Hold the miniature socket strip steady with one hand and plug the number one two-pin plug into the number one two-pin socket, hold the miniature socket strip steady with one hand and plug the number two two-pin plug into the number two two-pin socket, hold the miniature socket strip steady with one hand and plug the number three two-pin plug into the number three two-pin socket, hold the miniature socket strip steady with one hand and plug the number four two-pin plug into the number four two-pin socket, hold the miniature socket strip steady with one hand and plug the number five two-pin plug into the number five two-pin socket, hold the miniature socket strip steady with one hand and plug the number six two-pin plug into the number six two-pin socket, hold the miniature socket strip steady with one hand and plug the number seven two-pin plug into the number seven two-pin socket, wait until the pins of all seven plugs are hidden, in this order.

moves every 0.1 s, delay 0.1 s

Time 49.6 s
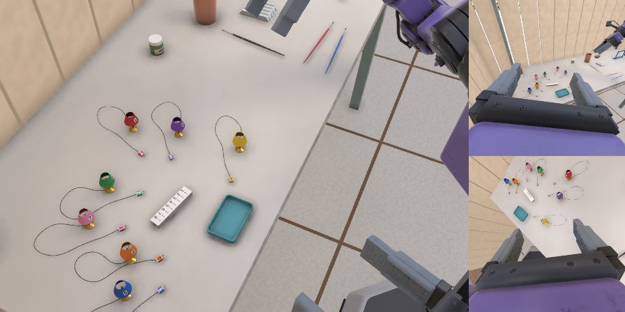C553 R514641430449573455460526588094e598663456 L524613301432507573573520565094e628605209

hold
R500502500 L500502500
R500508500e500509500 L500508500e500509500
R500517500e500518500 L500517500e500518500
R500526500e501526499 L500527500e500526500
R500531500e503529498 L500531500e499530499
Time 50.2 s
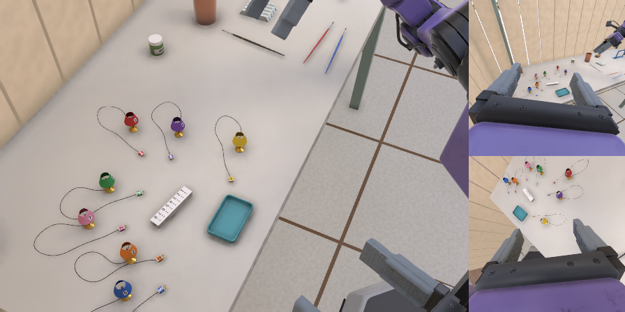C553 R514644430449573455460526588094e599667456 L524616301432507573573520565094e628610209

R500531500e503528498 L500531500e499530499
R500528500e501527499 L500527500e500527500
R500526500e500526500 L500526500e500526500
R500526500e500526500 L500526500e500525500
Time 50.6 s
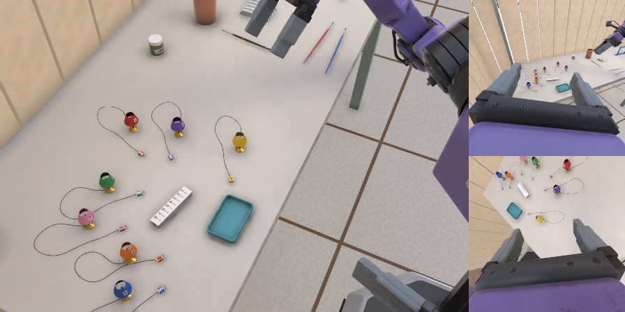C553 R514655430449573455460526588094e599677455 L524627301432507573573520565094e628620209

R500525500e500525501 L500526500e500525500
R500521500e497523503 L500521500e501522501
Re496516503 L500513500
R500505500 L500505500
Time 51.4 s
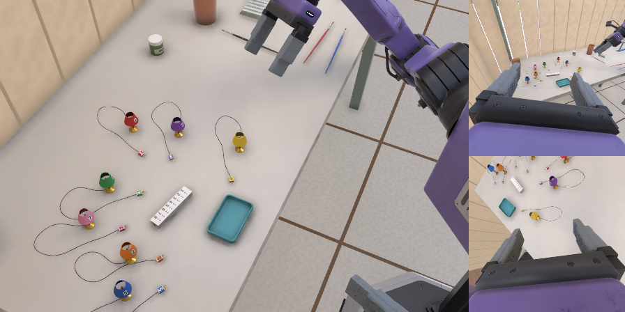C553 R514663430449573455460526588094e598685456 L524635301432507573573520565094e628628209

L494504503500498498500
L486507506500496497500
L478509511501494496500
L472509518503494496500e462495505
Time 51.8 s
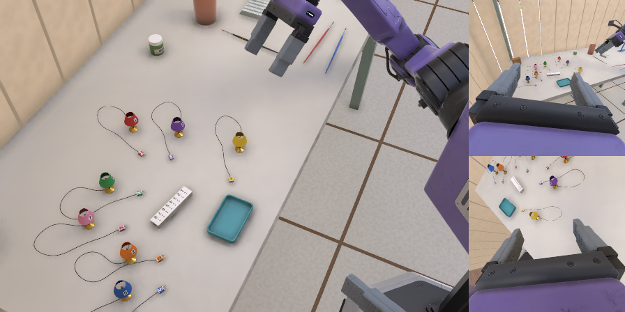C553 R514663430449573455460526588094e598685456 L522637302431508572572519567094e623627210

L469504527508494497500e452496509
L471496537514495499500e446500512
L475486546520498502500e442505516
L483477551525501503500e443512518
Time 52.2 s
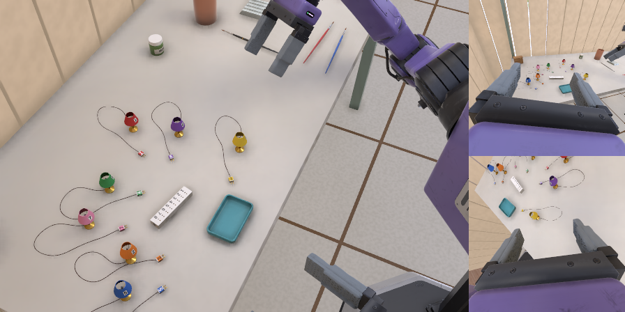C553 R514663430449573455460526588094e598685456 L511638311426504567567509573094e606626214

L491471551528505504500e447517520
L499469546529507504500e455520519
L504472537526508504500e465520516
L506478526520506503500
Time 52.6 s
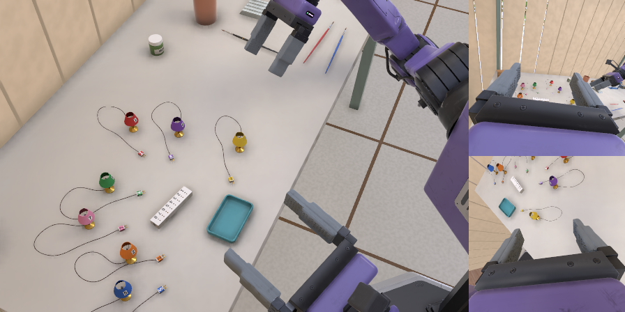C553 R514663430449573455460526588094e598685456 L508629328430481569571489570094e590631220

L505486515512504502500
hold
hold
hold
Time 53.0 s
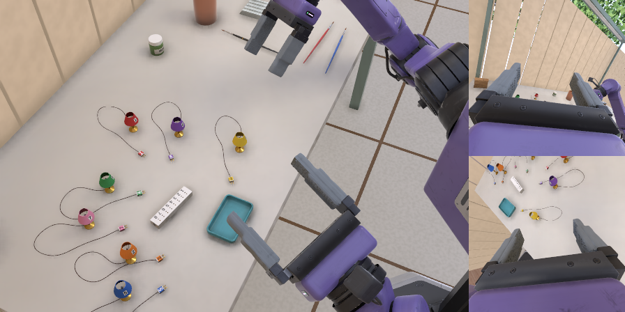C553 R514663430449573455460526588094e598685456 L510624333434470568574481564094e586634222

hold
R496502494501499500460 L499500501498498503460
R491503486502497501460 L497501502494496508460
R482506473503494501460 L494502503488492515460
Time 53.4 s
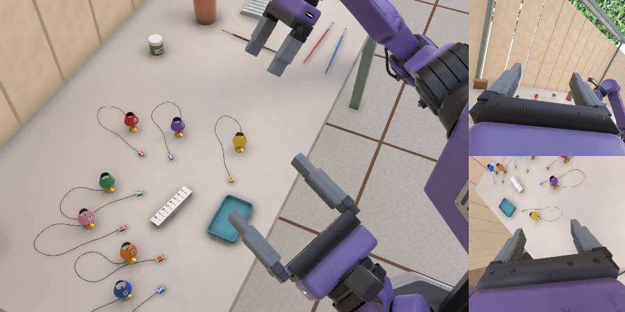C553 R513664428449574455458525588055e597685456 L509624334433469568574485566061e586634223

R475509463504492501481 L492504503483489521475
R470512454505491502500 L491504504480487526500
R467512449505490502500 L490505505478486528500
R466512447506489503500 L490505505477485529500
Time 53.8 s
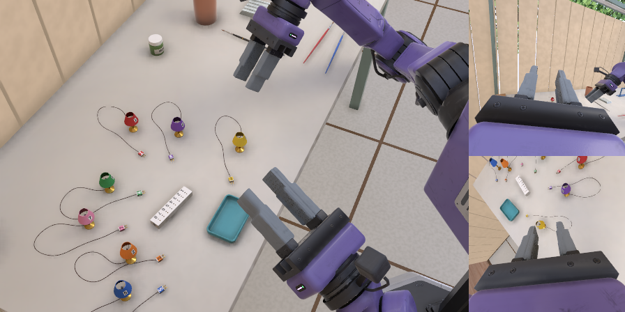C553 R503667415453575454449519584036e588683458 L507626335433465566563520575036e582632226

R465512447506489502500 L490504506477484529500
R465513448506489503500e460472509 L490505506477484529500
R465513448505489503500e462457512 L491505506477484529500
R466512448505489503500e462440513 L491505506476484530500
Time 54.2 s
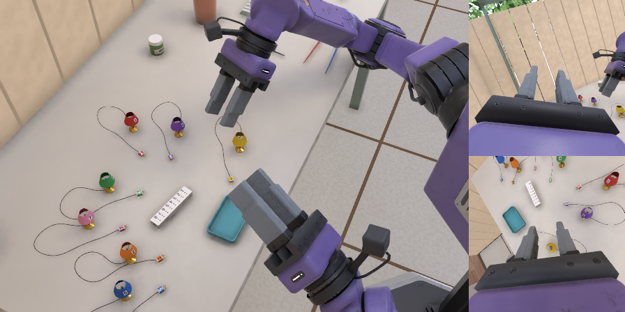C553 R491672397457578454438512578036e574673461 L503627337435459564535558573036e578630230

R466512447505489503500e460421510 L491505506476485530500
R465512448505490503500e456410501 L491504506476485530500
R465513448505490503500e454410488 L490505505477484529500
R466514449505490502500e452423474 L491505506478483529500
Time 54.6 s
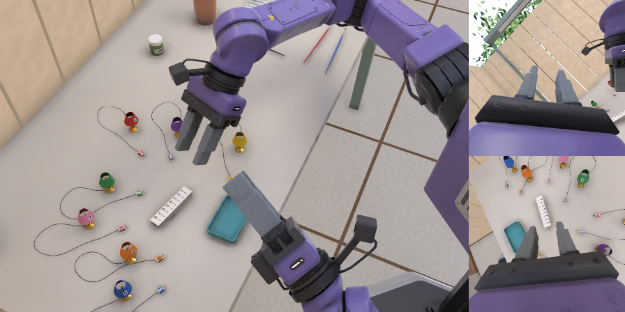C553 R479676380461580455429505570036e559644463 L500629339439454564497583556036e574630235

R468515450504490502500e451448465 L491505506478482529500
R473519456503491502500 L491505506478481529500
R479522466502493502500 L490505506479481529500
R488521479 L490505506479480529500
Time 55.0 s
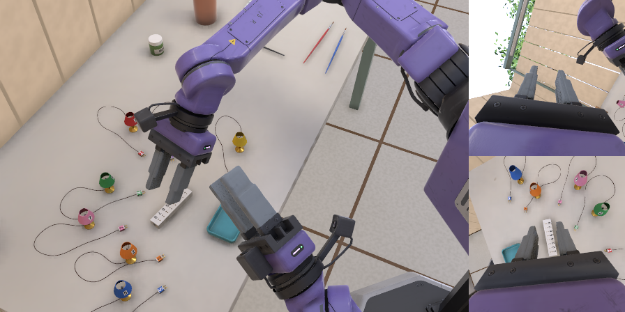C553 R469682365465582455422500562036e544629452 L496630341441449563457586529036e571631239

R493517489 L491505507480480529500
R498511496 L491505507480480529500
R499505499 L491504506480480529500
L491505506479480528500
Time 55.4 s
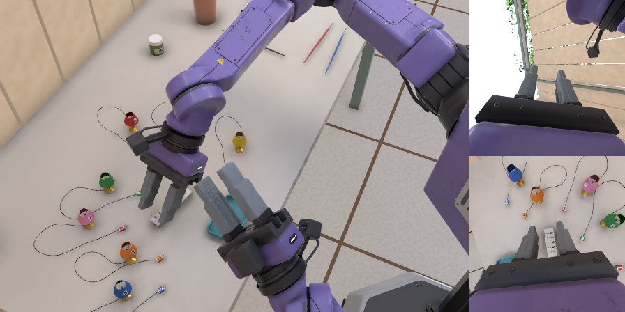C553 R467687362465582455421500561036e541629449 L493632344445444562427568496036e567633244

L491505506479480528500e492510511
L491505507479480529500
L491505507480480529500
L491506506480480529500
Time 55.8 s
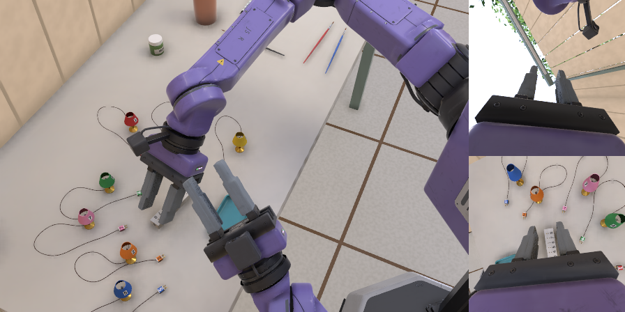C553 R467687362465582455421500561036e541629449 L490634346450442564414535464036e564636248

L491506506481479529500
L491505506482479529500
L491505507483478529500
L491505506483478529500
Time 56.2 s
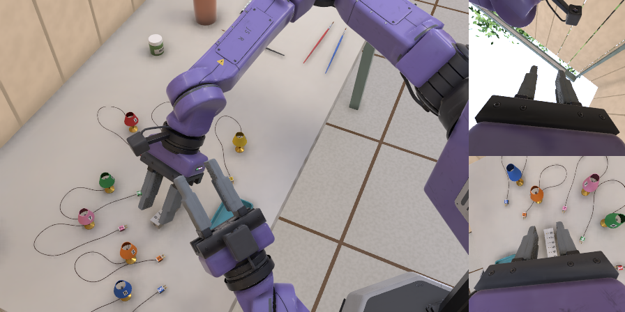C553 R467687362465582455421500561036e541629449 L487636348455439565421494439036e562639252

L491505507484477530500e494516513
L490506506484477530500
L491506506484477530500
L491506506484477529500
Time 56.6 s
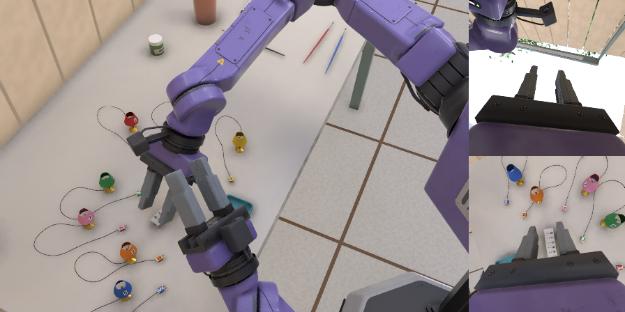C553 R467687362465582455421500561036e541628449 L484638350460436565448457426036e560644257

L491506507484477529500
L491505507484477530500
L490506507484477530500
L491506507485478529500e498512514
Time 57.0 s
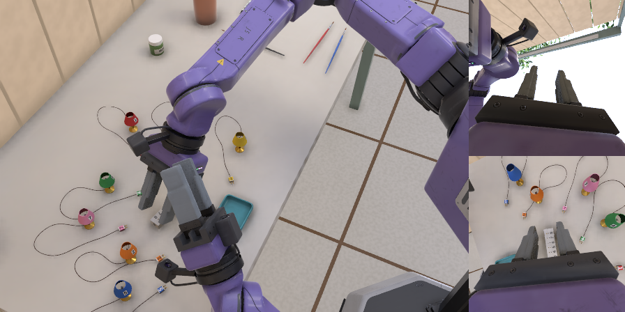C553 R467687362465582455421500561036e541628449 L480640353465435567489432428036e559647263

L492506506486480527500
L493505504489484521500
L495502503492488515500
L497501502495493508500
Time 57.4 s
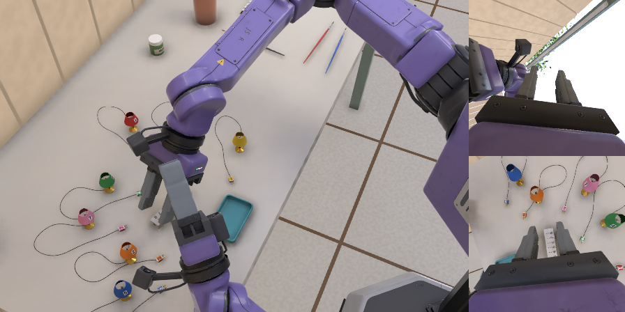C553 R467687362465582455421500561036e541629449 L478641355469435569523424439036e558650267

hold
hold
hold
R499504499
R497508497
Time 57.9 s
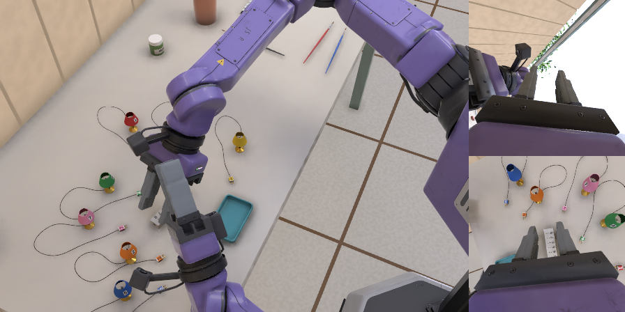C553 R467687362465582455421500561036e541629449 L477642355469436570527423442036e558650268

R496513496
R496515496
R498513497
R499509498
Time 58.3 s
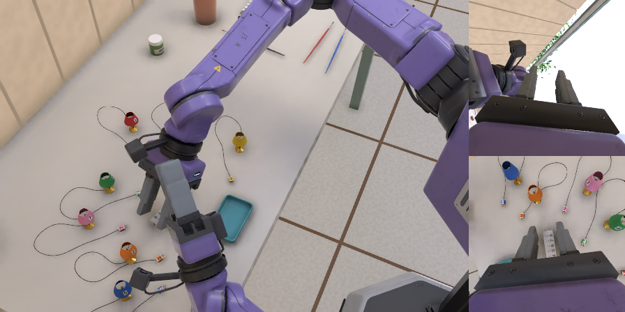C553 R466691361465582455421500561036e539630448 L477642355468436570527423442036e558650268

R500505500499500500500
R500502500
hold
hold
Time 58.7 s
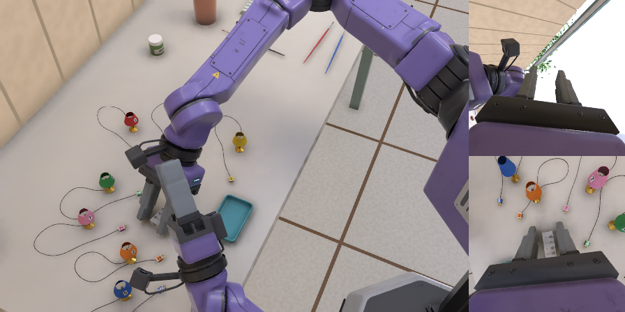C553 R466693361465582454421500561036e539630448 L477642355469436570527423442036e558650268

R500500500500500500464
hold
hold
hold
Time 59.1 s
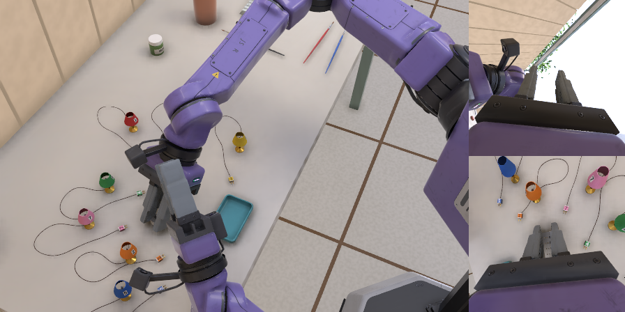C553 R466693361465582454421500561019e539630448 L477642355469436570527423442036e558650268

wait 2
R500499500
R500497500
R500493500
R499483501499501499500
R498472504497502497500
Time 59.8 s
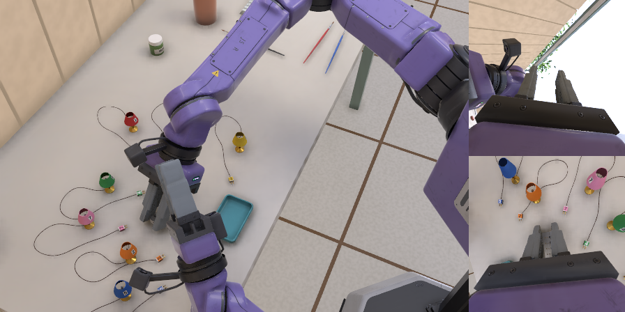C553 R466691361465582454421501561019e539630448 L477642355469436570527423442036e558650268

R495458510492505494500
R492447515487508490500
R490440518483511486500
R489436518479513483500 L500500501
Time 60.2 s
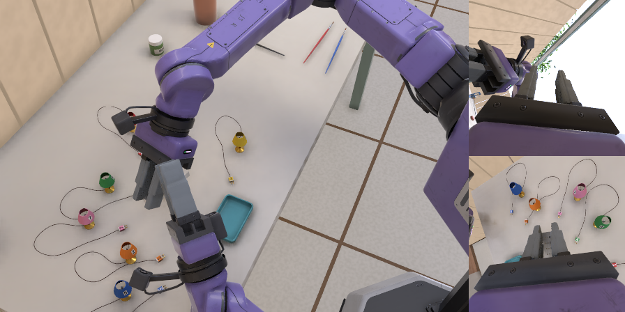C553 R463675365469579447427516567019e543630451 L478642355469436570527423442036e558650268

R490433512476515481500 L498499505
R492431504474517480500 L495498511
R495433494473518479500e501492499 L492496518
R498438485473518479500e499491497 L491495521
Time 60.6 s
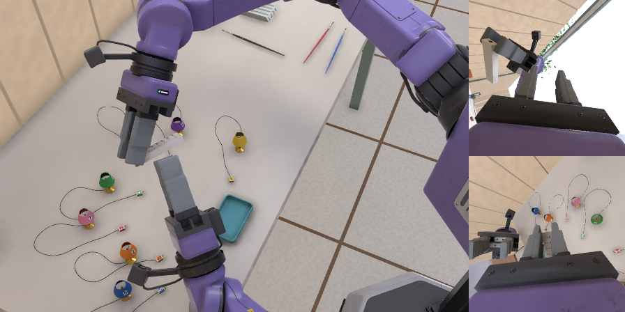C553 R460652368474567430449551569019e544629452 L476641358469436570527423442036e557651272

R501450479476515481500e499492497 L492493519
R503464477481512485500 L493492515
R504481481488507491500 L495492510
R504493487493504496500 L496494506
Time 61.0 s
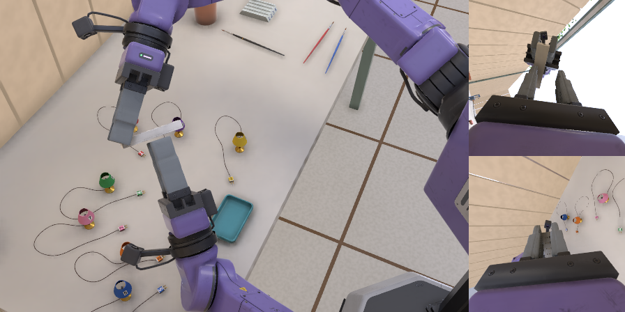C553 R461638361474554420471575560019e544626451 L474638364469436570527423442036e557650279

L498497504
hold
hold
R500500499
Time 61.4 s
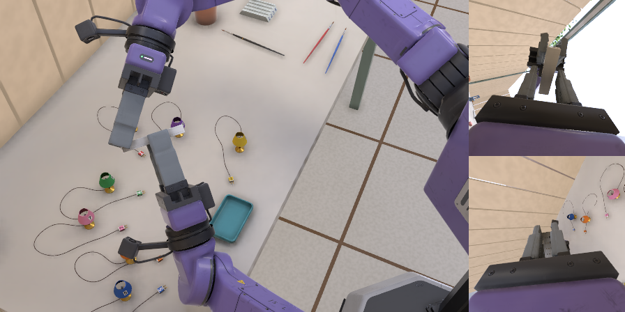C553 R461638359473552419472577558019e544627451 L473638365469436570527423442036e557650280

hold
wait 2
L501500499500500501500
L501500498
hold
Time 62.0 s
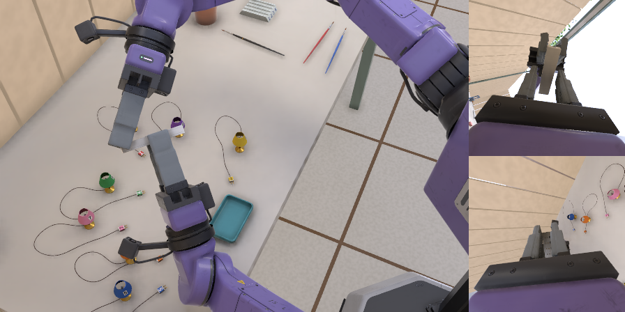C553 R461638359473552419472577558019e544627451 L473638365469436570527423442036e557650280

L501501498500499501500
hold
hold
hold
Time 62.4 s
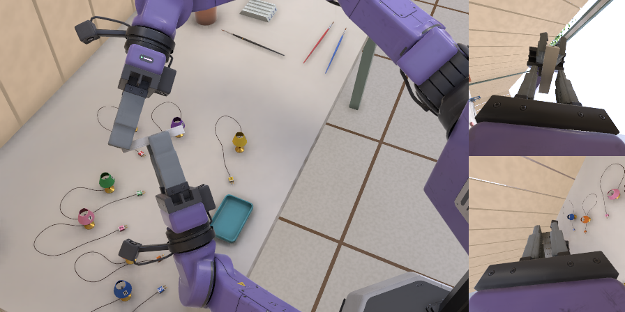C553 R461638359473552419472577558019e544627451 L473638364469435570528424442036e557651280

L500499500500500500464
hold
hold
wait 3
R500500500500500500517
